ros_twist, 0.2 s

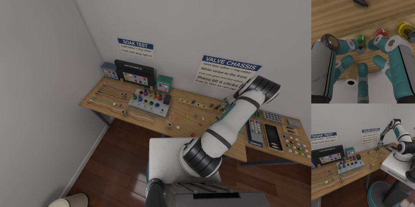R 504 -482 128, 0 1 -100, 100 -5 0, 36, tips 0 -26 147, 25 -8 147, 15 21 147, -15 21 147, -24 -8 146. Base. Camera 13 182 952, 55 -1 -84, -2 -100 0

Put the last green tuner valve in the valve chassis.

twist: {linear: {x: -0.006, y: -0.033, z: -0.001}, angular: {x: 0.00, y: 0.00, z: 0.00}}
gripper: {position: 0.036}
thumb: {thumb_x: 0.000, thumb_y: 0.000, thumb_z: 0.000}
index: {index_x: 0.000, index_y: 0.000, index_z: 0.000}
middle: {middle_x: 0.000, middle_y: 0.000, middle_z: 0.000}
ring: {ring_x: 0.000, ring_y: 0.000, ring_z: 0.000}
little: {little_x: 0.000, little_y: 0.000, little_z: 0.000}
cmd_vel: {linear: {x: 0.000, y: 0.000}, angular: {z: 0.00}}
